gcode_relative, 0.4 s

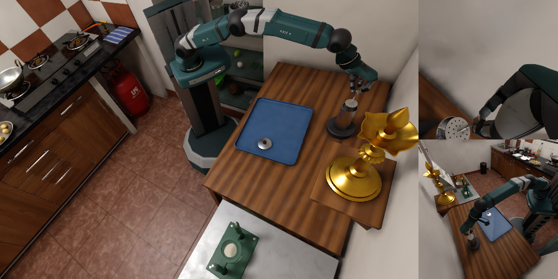R 666 488 255, 1 0 -100, 79 62 1, 1, tips 15 35 125, 16 58 126, 7 45 63. Base. Camera 1083 -164 963, -58 6 -81, 38 90 -20

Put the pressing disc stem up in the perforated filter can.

G91 G1 X-0.5 Y0.1 Z-26.7 A0.5 B-0.5 C0.0 S0.0
